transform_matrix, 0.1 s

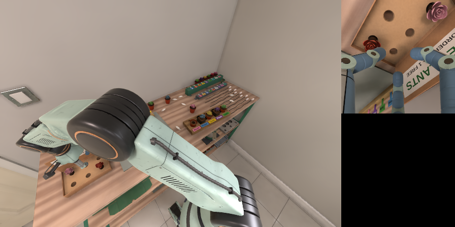R 464 404 976, 16 1 -99, 96 22 16, 43, tips 0 -30 147, 25 15 147, -26 15 146. Base. Head -33 46. Camera 39 166 1535, 58 -38 -72, -55 -84 0
matrix: -0.215 0.963 0.163 0.464 0.976 0.216 0.013 0.404 -0.022 0.163 -0.986 0.976; gripper: 0.043; thumb: 0.000 -0.030 0.147; index: 0.025 0.015 0.147; middle: -0.026 0.015 0.146
base: 0.000 0.000 0.000
head: -0.582 0.807

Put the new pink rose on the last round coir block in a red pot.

matrix: -0.180 0.969 0.169 0.471 0.983 0.181 0.015 0.455 -0.016 0.169 -0.986 0.973; index: 0.026 0.015 0.146
